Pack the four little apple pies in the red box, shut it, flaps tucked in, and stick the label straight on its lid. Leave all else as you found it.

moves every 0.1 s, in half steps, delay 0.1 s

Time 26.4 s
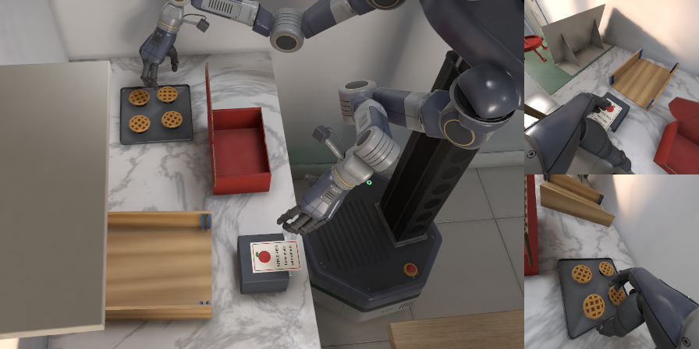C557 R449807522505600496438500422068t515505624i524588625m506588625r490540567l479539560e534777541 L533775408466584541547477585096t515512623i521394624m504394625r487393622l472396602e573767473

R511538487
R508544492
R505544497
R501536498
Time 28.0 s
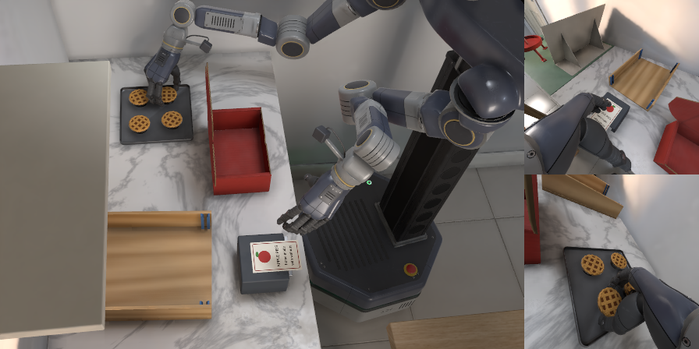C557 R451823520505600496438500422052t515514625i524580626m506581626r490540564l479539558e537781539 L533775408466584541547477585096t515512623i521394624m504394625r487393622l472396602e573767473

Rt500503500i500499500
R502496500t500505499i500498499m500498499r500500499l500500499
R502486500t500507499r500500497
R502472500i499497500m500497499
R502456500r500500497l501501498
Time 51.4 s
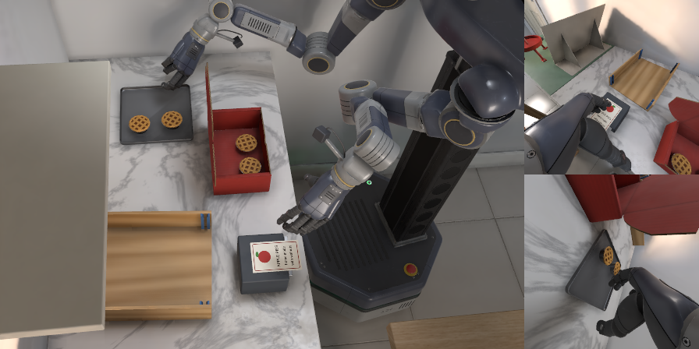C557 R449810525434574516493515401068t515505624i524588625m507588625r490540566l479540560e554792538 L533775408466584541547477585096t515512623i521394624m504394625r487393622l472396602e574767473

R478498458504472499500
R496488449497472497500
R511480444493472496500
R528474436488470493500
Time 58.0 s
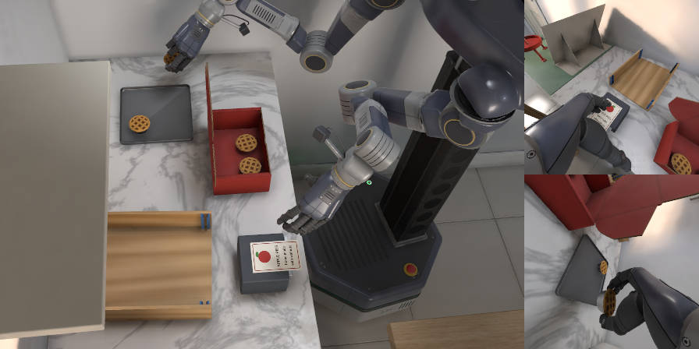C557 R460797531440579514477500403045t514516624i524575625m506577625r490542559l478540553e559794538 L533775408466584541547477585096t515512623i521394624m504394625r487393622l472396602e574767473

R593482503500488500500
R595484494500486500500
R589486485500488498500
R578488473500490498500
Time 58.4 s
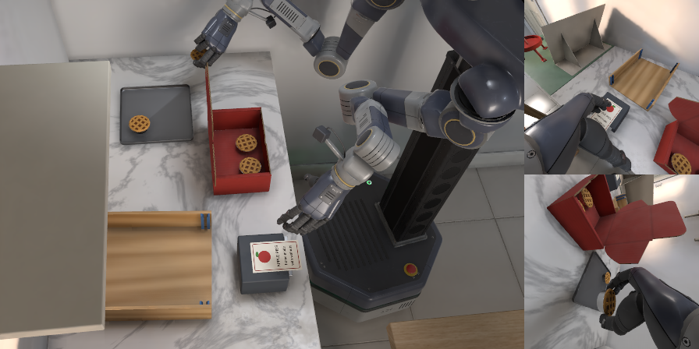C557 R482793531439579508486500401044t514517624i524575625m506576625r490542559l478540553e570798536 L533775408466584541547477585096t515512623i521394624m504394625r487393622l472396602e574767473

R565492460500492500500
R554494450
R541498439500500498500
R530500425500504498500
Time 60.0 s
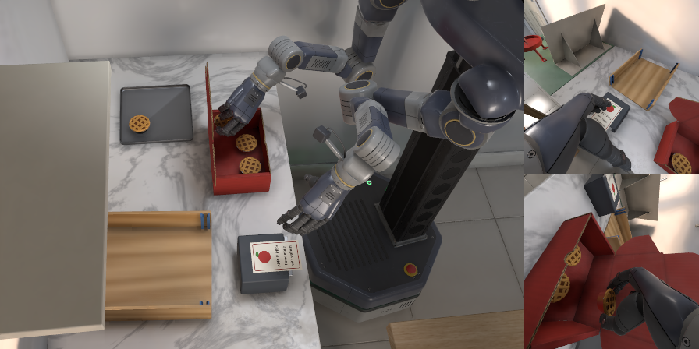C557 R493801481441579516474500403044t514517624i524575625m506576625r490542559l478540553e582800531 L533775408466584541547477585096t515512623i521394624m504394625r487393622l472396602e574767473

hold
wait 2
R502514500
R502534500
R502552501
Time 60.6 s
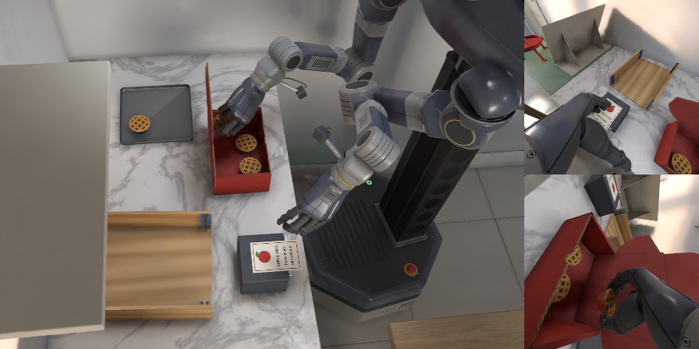C557 R493804480441579516474500403044t514517624i524575625m506576625r490542559l478540553e585800532 L533775408466584541547477585096t515512623i521394624m504394625r487393622l472396602e574767473

R502562501
R502560500
R502556500
R502548500
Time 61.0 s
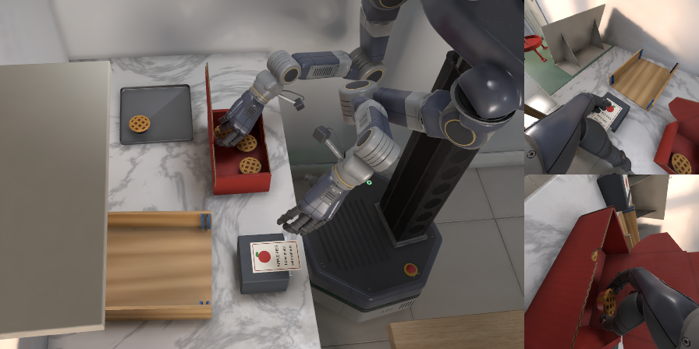C557 R493816481441579516474500403044t514517624i524575625m506576625r490542559l478540553e591800533 L533775408466584541547477585096t515512623i521394624m504394625r487393622l472396602e574767473

R502538500t501504500i500498500m500498500
R502520501t500501500i500499500m500499500
R502506501t500499500i500501500m500501500
Rt500498500i500502500m500502500
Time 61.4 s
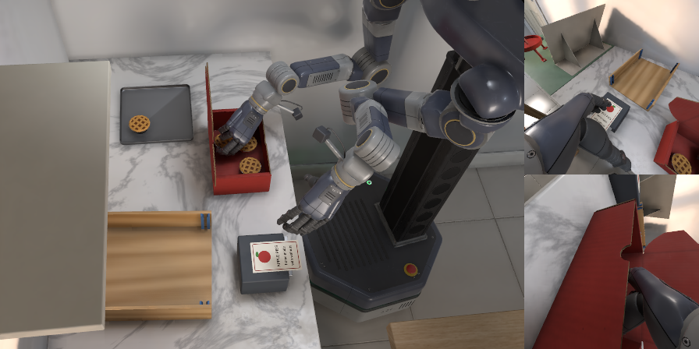C557 R493823481441579516474500403045t515516624i524575625m507577625r490542559l478540553e594799533 L533775408466584541547477585096t515512623i521394624m504394625r487393622l472396602e574767473

Rt500497500i500504500m500504500
Rt500496500i500505500m500505500
Rt500493500i500508500m500507500r500499503l500499502
Rt500495500r500499505l501498503
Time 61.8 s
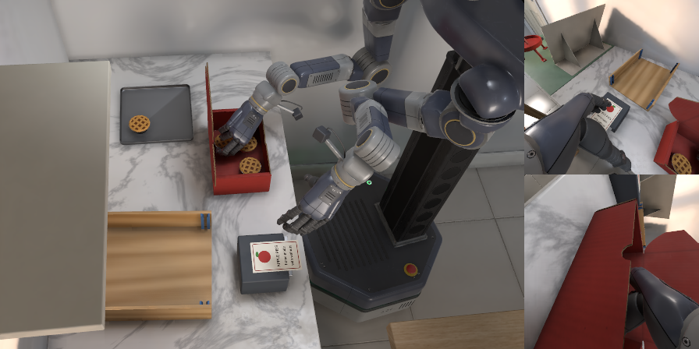C557 R493823481441579516474500403053t515512624i524580625m507581625r490542559l478540553e594799533 L533775408466584541547477585096t515512623i521394624m504394625r487393622l472396602e574767473

Rl501498503
Ri500502500r500500504l501499503
hold
Rr500500502
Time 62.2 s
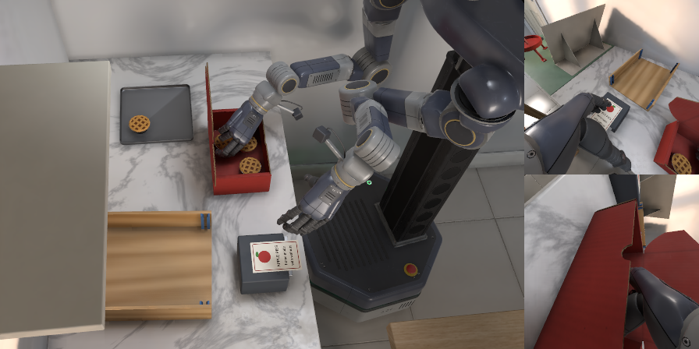C557 R493823481441579516474500403063t515508624i524586625m507585625r490541566l479538558e594799533 L533775408466584541547477585096t515512623i521394624m504394625r487393622l472396602e574767473

Rl500501501
hold
Rl500501501
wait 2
R502484500
R502468500
R502446500
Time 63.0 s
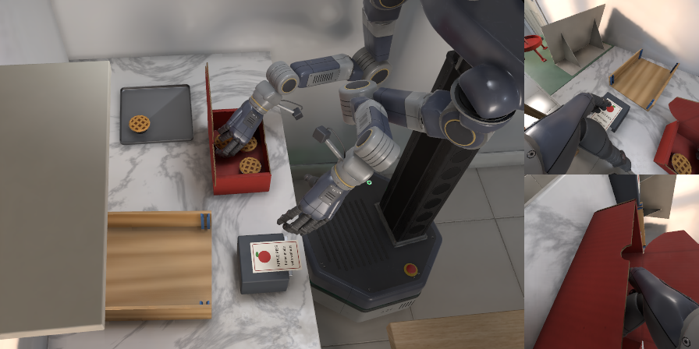C557 R493821481441579516474500403063t515508624i524586625m507585625r490541566l479539559e593800533 L533775408466584541547477585096t515512623i521394624m504394625r487393622l472396602e574767473

R500428502t500497500i500503500m500503500
R502418508
R503420522i500502500
R504442551502496500500
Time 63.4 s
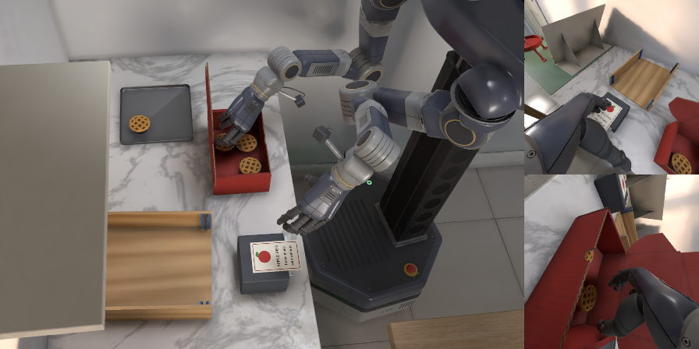C557 R493803483441579516474500403068t514506624i524588625m507588625r490541566l479539559e586800532 L533775408466584541547477585096t515512623i521394624m504394625r487393622l472396602e574767473

R504466577504492499500
R504480596504490499500
R505486601505490497500
R503490600505490497500
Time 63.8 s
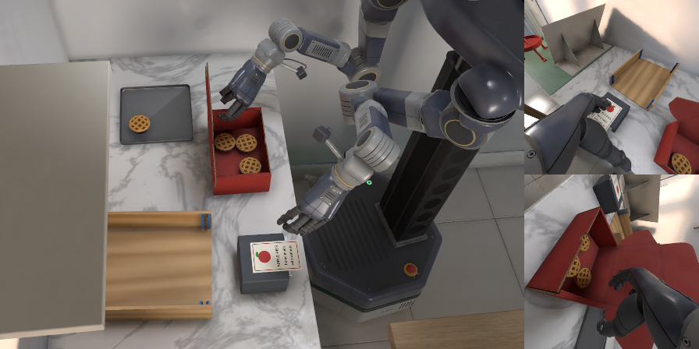C557 R495798502441579514481503402068t514505624i524588625m507588625r490541566l479539559e587800531 L534775408466584541547477585096t515512623i521394624m504394625r487393622l472396602e574767473

R498490597506492499500
R489490591506494499500
R479492585506494499500
R466494574e445496521
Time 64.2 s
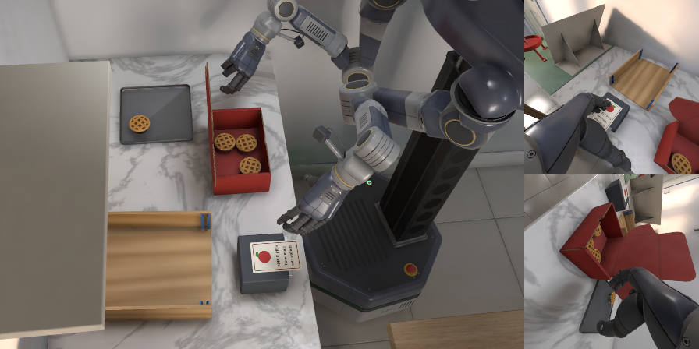C557 R493796520440579514486507401068t514505624i524588625m507588625r490541566l479539559e580800532 L533775408466584541547477585096t515512623i521394624m504394625r487393622l472396602e574767473

R453494562504500499500
R435496548504504499500
R421500533504506501500
R418502511502502501500
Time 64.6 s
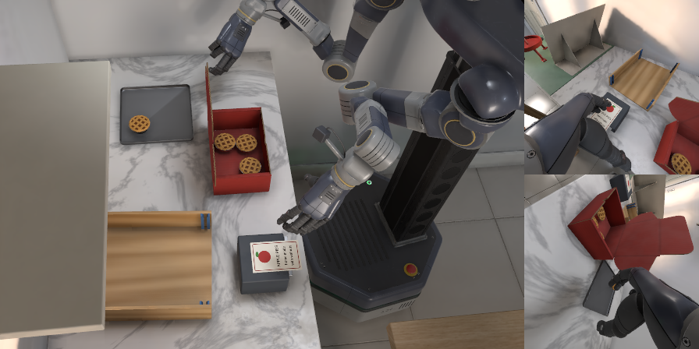C557 R481796533441579516486509401068t514505624i524588625m507588625r490541566l479539559e567797537 L533775408466584541547477585096t515512623i521394624m504394625r487393622l472396602e573767473

R420502490500496502500
R425504470500490502500
R430506455498484500500
R435506441496480501500
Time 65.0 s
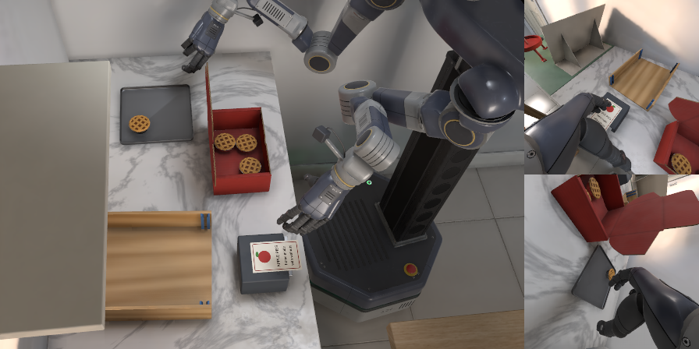C557 R463797530440579513490510401068t514505624i524588625m507588625r490541566l479539559e554792540 L533775408466584541547477585096t515512623i521394624m504394625r487393622l472396602e573767473

R439506434496476501500
R443508425494472501500
R446508418494470501500
R447508416494468501500
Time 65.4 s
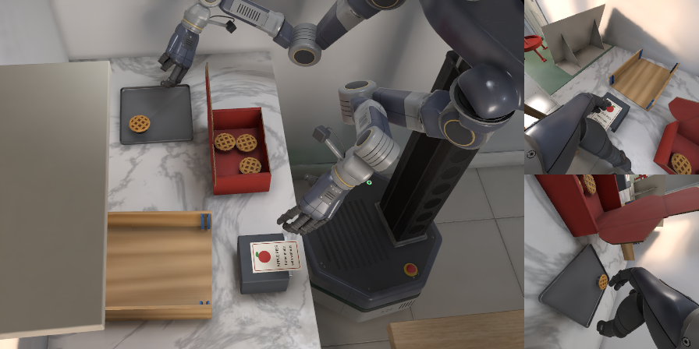C557 R448799513439579497512505401068t514505624i524588625m507588625r490541566l479539559e542785538 L533775408466584541547477585096t515512623i521394624m504394625r487393622l472396602e573768473

R447508416492468500500
R453510421492470500500
R459514430494474501500
R475524455496484501500
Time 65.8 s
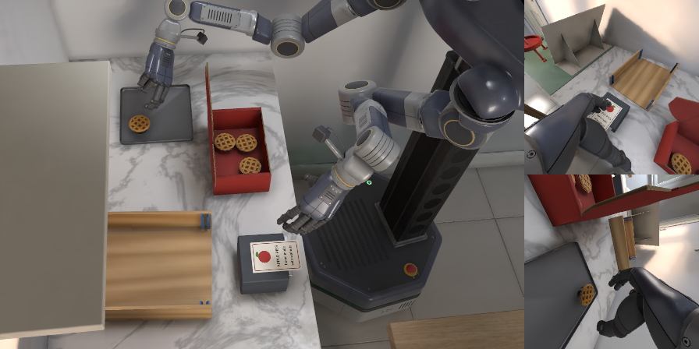C557 R438802497442579481532501405068t514505624i524588625m507588625r490541566l479539559e528772534 L533775408466584541547477585096t515512623i521394624m504394625r487393622l472396602e573768473

R491530480498494500500
R499522496
R502506500
hold
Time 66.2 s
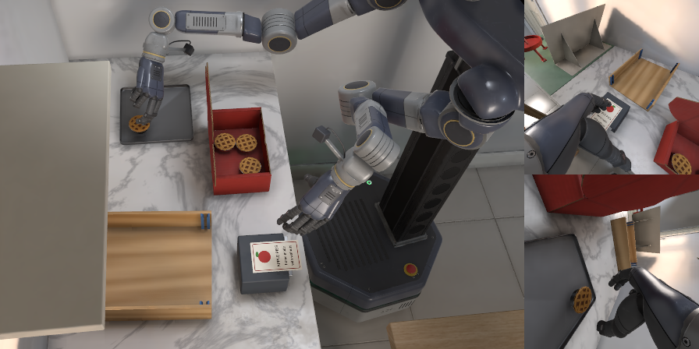C557 R435807493443579477537500407068t514505624i524588625m507588625r490541566l479539559e527770533 L533775408466584541547477585096t515512623i521394624m504394625r487393622l472396602e573768473

hold
hold
R502510500
R502524501
R504538501500498500500
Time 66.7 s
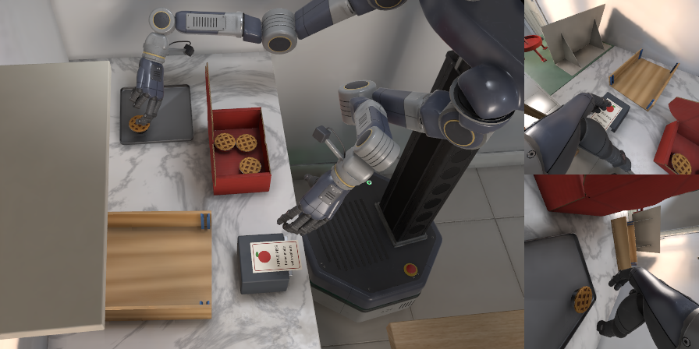C557 R434808493443579477536500407068t514505624i524588625m507588625r490541566l479539559e527770533 L533775408466584541547477585096t515512623i521394624m504394625r487393622l472396602e573767473

R504544499
R502542500
R502536500
R502532500
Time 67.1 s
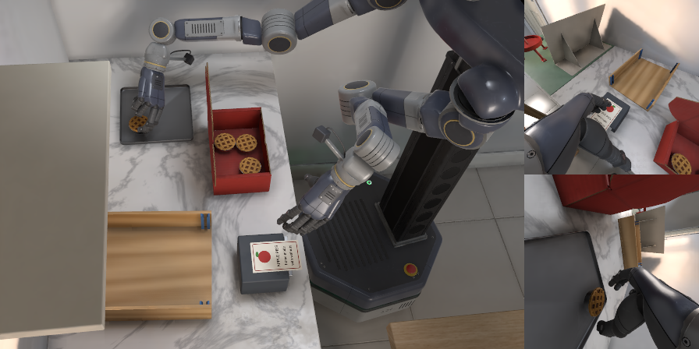C557 R434819493443579477537500407068t514505624i524588625m507588625r490541566l479539559e526769532 L533775408466584541547477585096t515512623i521394624m504394625r487393622l472396602e573767473

R504528499
R504516499
hold
hold
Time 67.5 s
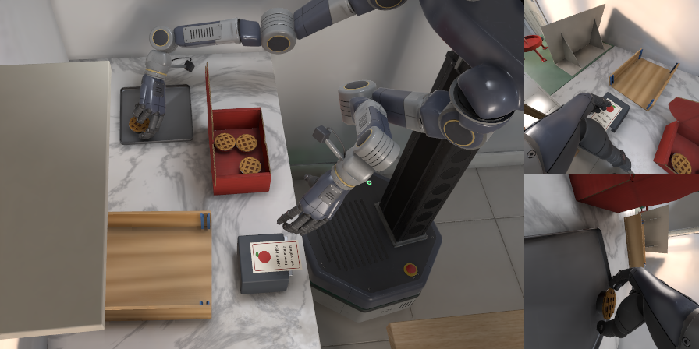C557 R434823493443579477537500407068t514505624i524588625m507588625r490541566l479539559e526768532 L533775408466584541547477585096t515512623i521394624m504394625r487393622l472396602e573767473

Rt501506500i500495500m500496500
Rt501512500i500488500m500488500
Rt501506500i500498500m500498500
Rt500502500i500498500m500498500
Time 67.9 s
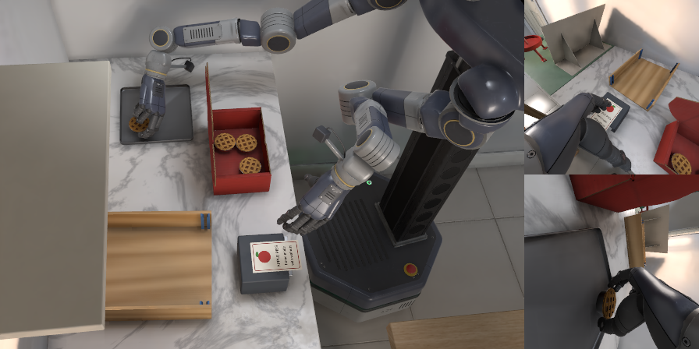C557 R434823493443579477537500407054t515513624i524582625m507582625r490541566l479539559e526768532 L533775408466584541547477585096t515512623i521394624m504394625r487393622l472396602e573767473

Ri500499500m500499500
Rt500505500i500495500m500495500r500500499l500500499
Rr500500497l500500497
Rt500501500i500499500m500499500r500500501l500500501
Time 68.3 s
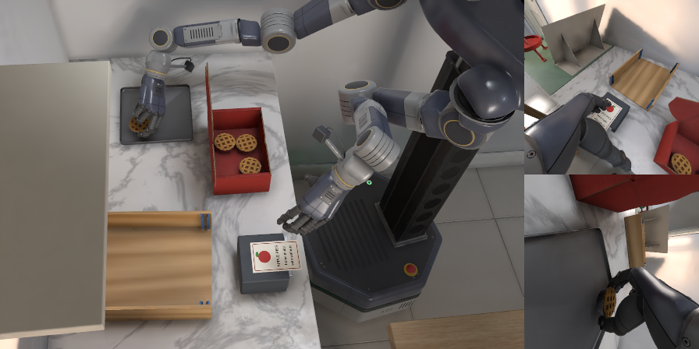C557 R434823493443579477537500407051t515514624i524579625m507580626r490540564l478539558e526768532 L533775408466584541547477585096t515512623i521394624m504394625r487393622l472396602e573767473

Rt500504500i500498500m500498499r500499500l501500500
Rt500505500m500497499r500500498l501500499
R504494499t500506500i499497500
R504484499t500506500m500496500r500500497l500500497
R502472500r500500497
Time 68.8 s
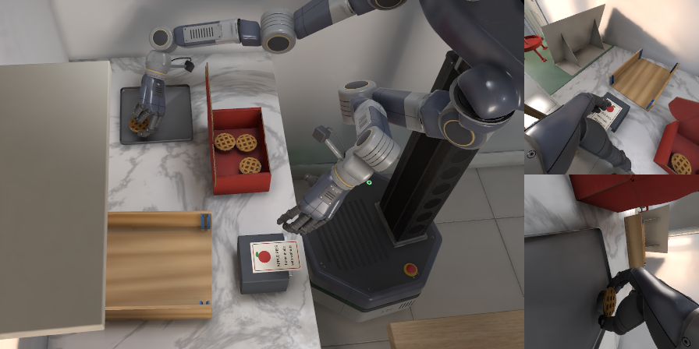C557 R435822493443579477537500407049t515515625i524578626m507580625r490540562l479539556e526769532 L533775408466584541547477585096t515512623i521394624m504394625r487393622l472396602e573767473

R502458500l500501498
R504448499r500501498
R504454499
R504466499
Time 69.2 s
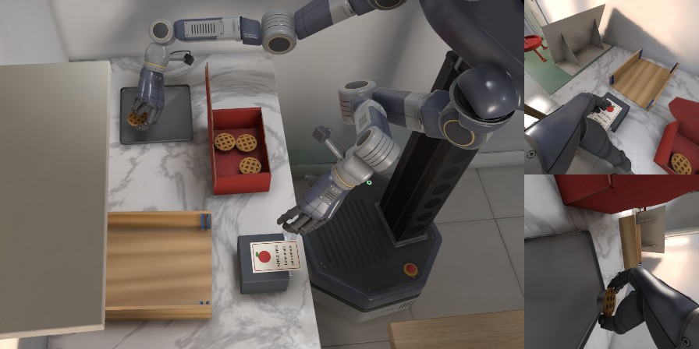C557 R434813493443579477537500407049t515515625i523578626m507579626r490541560l479540554e527770532 L533775408466584541547477585096t515512623i521394624m504394625r487393622l472396602e573767473

R502480500
R502492500t500506499i500496499m500496499r500501499l500500499
hold
hold
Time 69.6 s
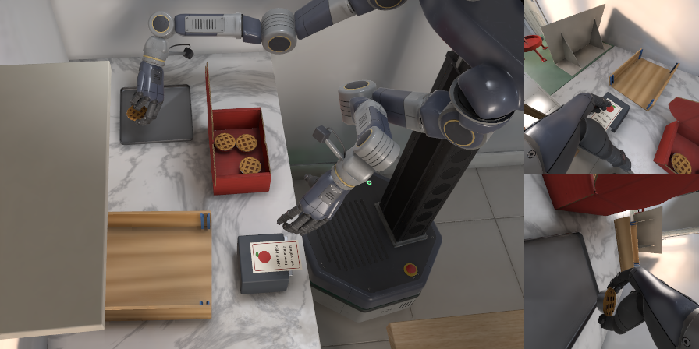C557 R434810493443579477537500407047t515516624i523577625m507578625r490541559l479540554e526770532 L533775408466584541547477585096t515512623i521394624m504394625r487393622l472396602e573767473

R517498519500510500500
R532498542500518500500
R550500564500526500500
R558500579500534500500
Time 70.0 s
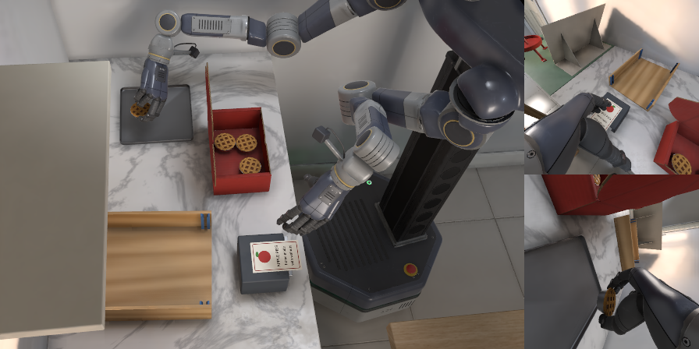C557 R439810500441579482529500404046t515516624i523576625m507578625r490542559l478540553e536780535 L533775408466584541547477585096t515512623i521394624m504394625r487393622l472396602e573767473

R563502584500536500500
R562500580500536502500
R563496574500534500500
R565490567500530500500
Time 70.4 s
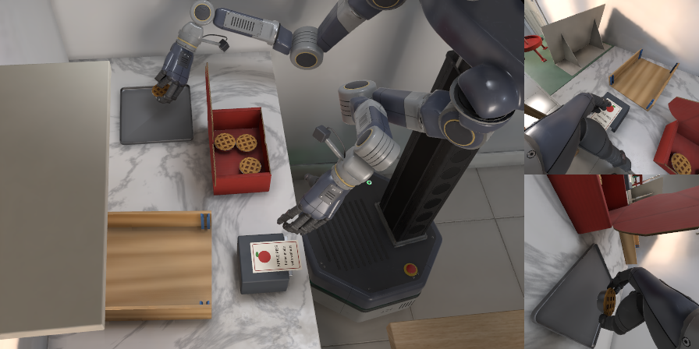C557 R452811518438579498502500400046t515516624i523576625m507578625r490542559l478540553e554792537 L533775408466584541547477585096t515512623i521394624m504394625r487393622l472396602e573767473

R571486555502526500500
R574482544502522500500
R579474531500516500500
R582468518500512500500
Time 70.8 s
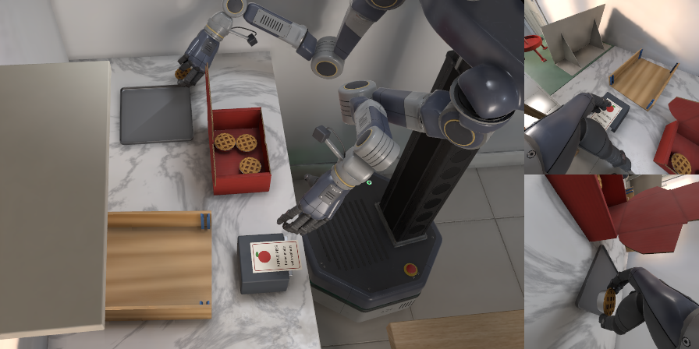C557 R470807530439579511482500402046t515516624i523576625m507577625r490542559l478540553e569798535 L533775408466584541547477585096t515512623i521394624m504394625r487393622l472396602e573767473

R586462500
R587458488
R578460471
R566466458500500500500
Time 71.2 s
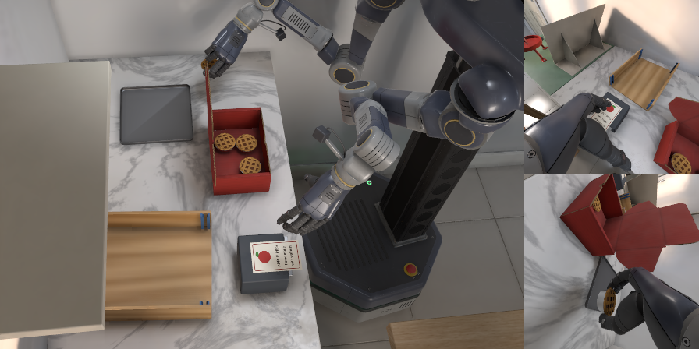C557 R486800529440579513479500402046t515516624i523576625m507577625r490542559l478540553e581800532 L533775408466584541547477585096t515512623i521394624m504394625r487393622l472396602e573767473

R554474442500502500500t499506500
R542478433
R529484423500502498500
R521490413500504500500
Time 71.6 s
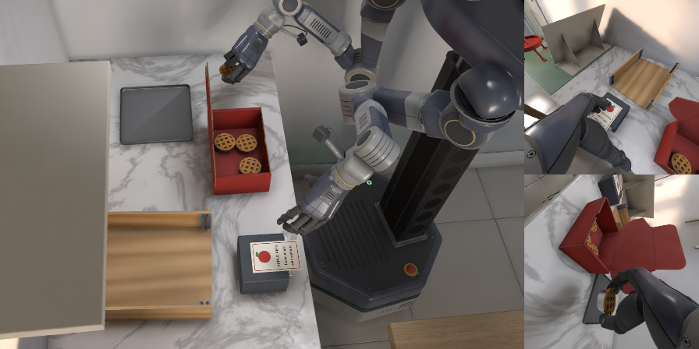C557 R497795517440579514478500403045t514517625i523576625m507577625r490542559l478540553e589800531 L533775408466584541547477585096t515512623i521394624m504394625r487393622l472396602e573767473

R511496405500504500500
R505498400500504500500
R500500395500504500500
R498502394498504500500
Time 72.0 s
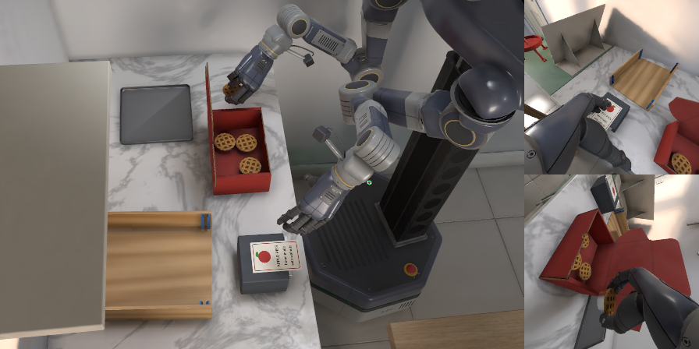C557 R498794496441579516474500403045t514517625i523576625m507577625r490542559l478540553e586800532 L533775408466584541547477585096t515512623i521394624m504394625r487393622l472396602e573767473

R495504392498506500500
R496504394500506500500
R497504398500504500500t501505499m499497500
R499508410498504500500
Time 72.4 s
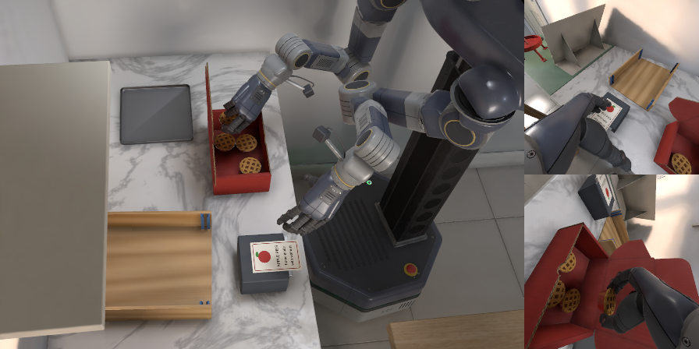C557 R496795470442579519470501405045t514517625i523576625m507577625r490542559l478540553e574799529 L533775408466584541547477585096t515512623i521394624m504394625r487393622l472396602e573767473

R501520442
R502530475
R503522493
R502508500
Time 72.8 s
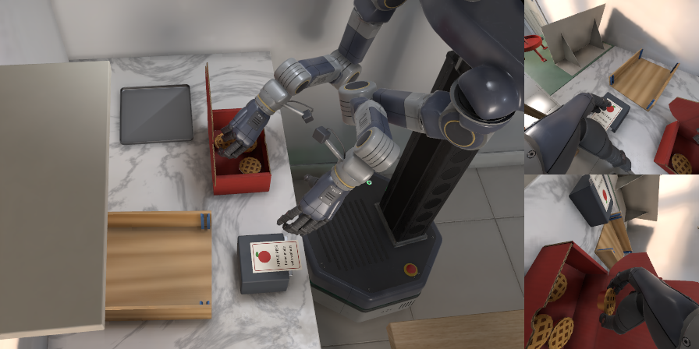C557 R496800462442579519469500405044t515518624i523576625m506577625r490542559l478540553e572799528 L533775408466584541547477585096t515512623i521394624m504394625r487393622l472396602e573768473

hold
hold
hold
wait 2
R500498502
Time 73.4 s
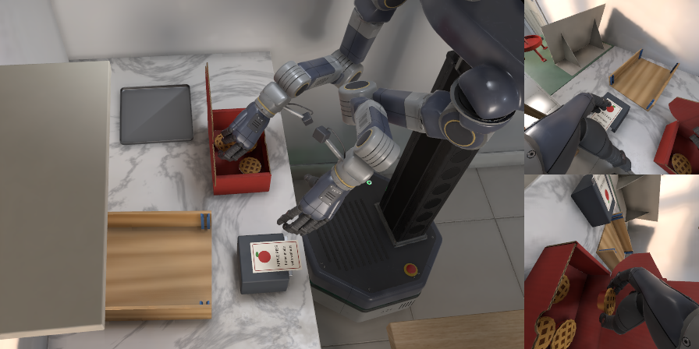C557 R496801462442579519469500405044t515518624i523576625m506577625r490542559l478540553e573799528 L533775408466584541547477585096t515512623i521394624m504394625r487393622l472396602e573767473

hold
R500498502
hold
hold
R502514500
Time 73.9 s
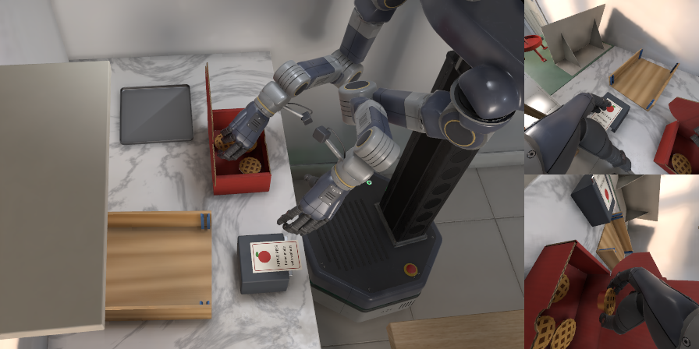C557 R495800462442579519469500405044t515518624i523576625m506577625r490542559l478540553e573799528 L533775408466584541547477585096t515512623i521394624m504394625r487393622l472396602e573767473

R502532500
R502552501
R502562501500500502500
R502562501
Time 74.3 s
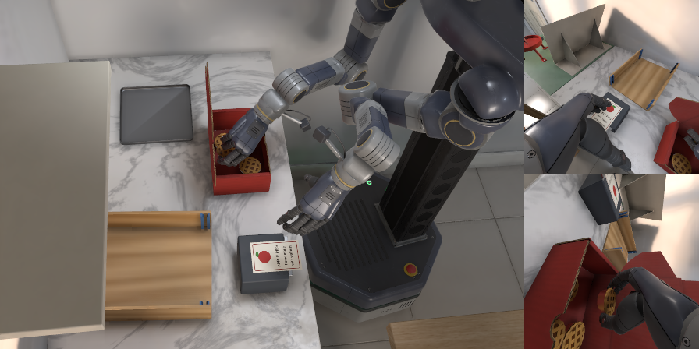C557 R495813462442579519469500405044t515518624i523576625m506577625r490542559l478540553e578800530 L533775408466584541547477585096t515512623i521394624m504394625r487393622l472396602e573767473

R504556499
R502548500
R502538501t500504499i500498500m500498499
R502522501t500501500i500499500m500499500
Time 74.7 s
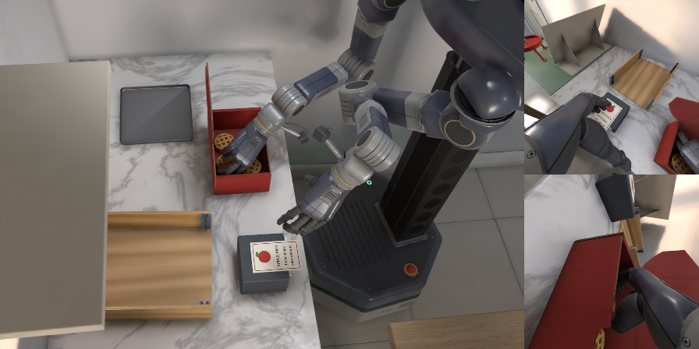C557 R496822462442579519469500405044t515517624i524576625m506577625r490542559l478540553e583800531 L533775408466584541547477585096t515512623i521394624m504394625r487393622l472396602e573767473

Rt500499500i500501500m500501500
Rt500498500i500502500m500502500
Rt500497500i500504500m500504500
Rt500496500i500505500m500505500
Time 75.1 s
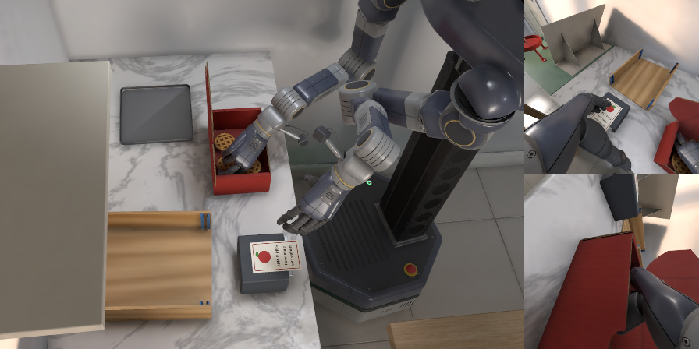C557 R496823462441579519469500405050t515515624i524579625m506580625r490542559l478540553e583800532 L533775408466584541547477585096t515512623i521394624m504394625r487393622l472396602e573767473

Rt500493500i500507500m500507500r500499503l500500502
Rr500498503l500500503
Rr500498504l500500503
Rr500499503l500500503
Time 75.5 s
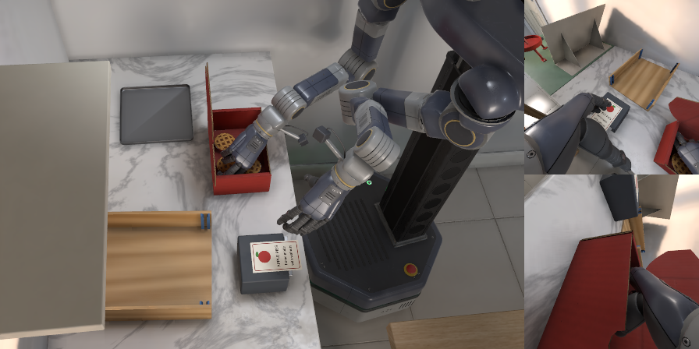C557 R496823462441579519469500405062t515509624i524585625m506586625r490540563l478540557e583800532 L533775408466584541547477585096t515512623i521394624m504394625r487393622l472396602e573767473

hold
Rr500500502
hold
Rr500501502l501499502
hold
Rl500499501
hold
R500496500
R500486500
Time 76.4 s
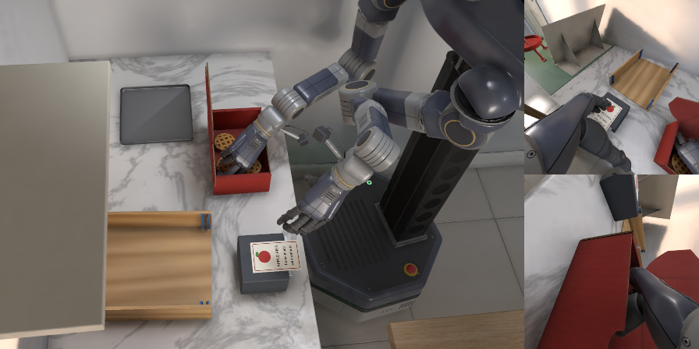C557 R496823462441579519469500405063t515508624i524585625m506586625r490540566l478539560e583800532 L533775408466584541547477585096t515512623i521394624m504394625r487393622l472396602e573767473

R502470500
R502448500
R502432501
R505418505500502498500
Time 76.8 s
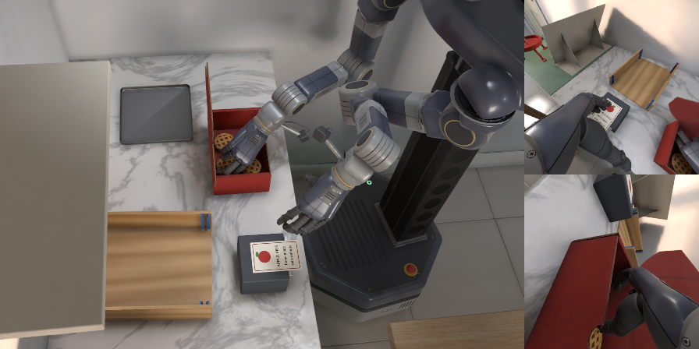C557 R495814462441579519469500405063t515508624i524585625m506586625r490540566l478539560e580800530 L533775408466584541547477585096t515512623i521394624m504394625r487393622l472396602e573767473

R511412512497504495500
R527420529491506488500
R540436548486510483500
R538450567483514479500
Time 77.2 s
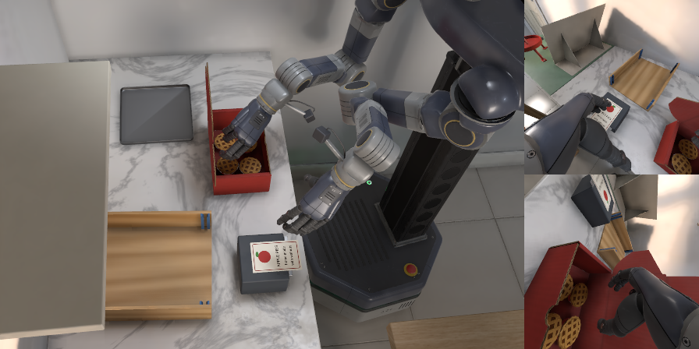C557 R500797466447583517466497406063t515508624i524585625m506586625r490540566l478539560e576799529 L533775408466584541547477585096t515512623i521394624m504394625r487393622l472396602e573767473

R531460579478514478500
R518470584477514479500
R509478582477516479500
R503482567475520479500
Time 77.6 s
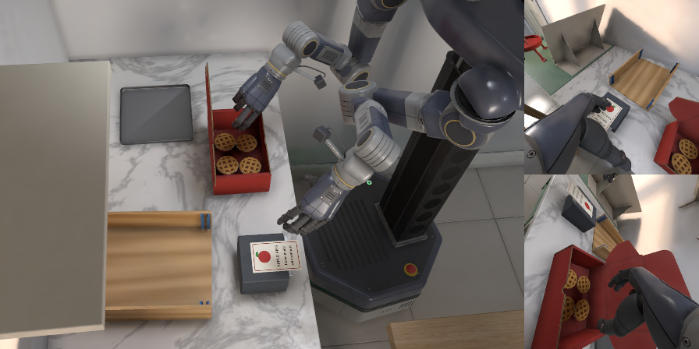C557 R506789485463593505453486413063t515508624i524585625m506586625r490540566l478539560e580800531 L533775408466584541547477585096t515512623i521394624m504394625r487393622l472396602e573767473

R503484549475520479500
R503486532474522477500
R505484521474522477500
R505484513474522477500
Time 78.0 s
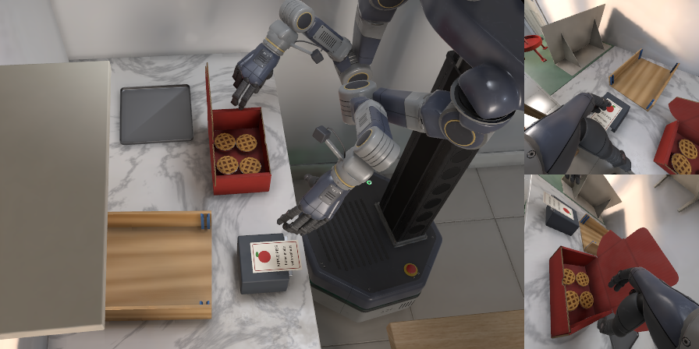C557 R507786492478597490438479425063t515508624i524585625m506586625r490540566l478539560e580800531 L533775408466584541547477585096t515512623i521394624m504394625r487393622l472396602e573767473

R506486509474524477500
R506488507474524477500
R506488507475520479500
R505492505485512487500
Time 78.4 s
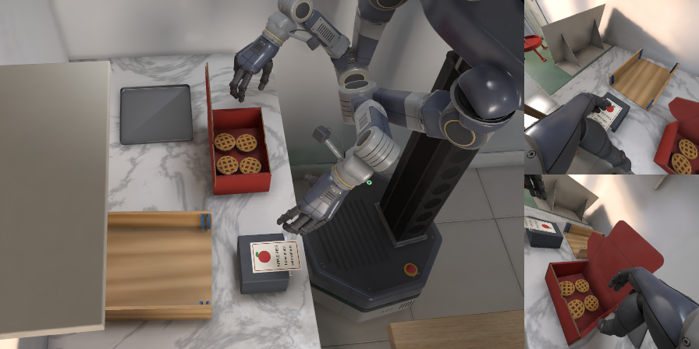C557 R509783493491596473422477441063t515508624i524585625m506586625r490540566l478539560e580800531 L533775408466584541547477585096t515512623i521394624m504394625r487393622l472396602e573767473

hold
hold
hold
hold
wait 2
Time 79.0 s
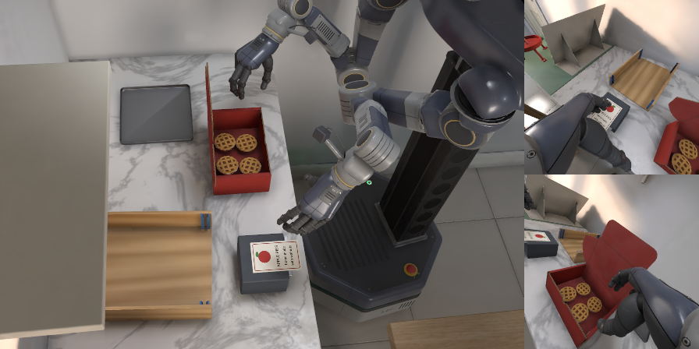C557 R509783493493596472421477443063t515508624i524585625m506586625r490540566l478539560e580800531 L533775408466584541547477585096t515512623i521394624m504394625r487393622l472396602e573767473

R501500498
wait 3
Rt500499501i500502501
Rt500495501i499506501m500503500r500499505l501500501
Rt500488501i498511501m499510501r499499523l502497513
Rt500483499i498516499m499516501r497527550l499509538
